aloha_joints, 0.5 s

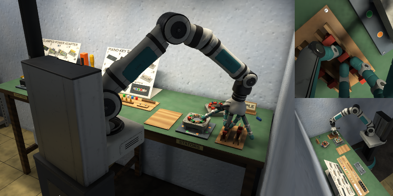R joints 34 40 88 9 59 -49, 553 -292 55, -3 17 -98, 98 18 0, 22, tips 0 -19 146, 112 -36 129, 11 15 147, -11 16 147, -113 -37 129. Torso joints 630. Base. Camera -477 -632 644, 72 57 -40, 62 -78 0
[0.592, 0.703, 1.528, 0.150, 1.037, -0.855, 0.14, 0.000, -0.019, 0.146, 0.112, -0.036, 0.129, 0.011, 0.015, 0.147, -0.011, 0.016, 0.147, -0.113, -0.037, 0.129, 0.630, 0.000, 0.000, 0.000]

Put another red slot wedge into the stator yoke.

[0.592, 0.709, 1.532, 0.151, 1.027, -0.857, 0.10, 0.000, -0.015, 0.146, 0.112, -0.037, 0.130, 0.008, 0.012, 0.147, -0.009, 0.012, 0.147, -0.113, -0.037, 0.129, 0.630, 0.000, 0.000, 0.000]
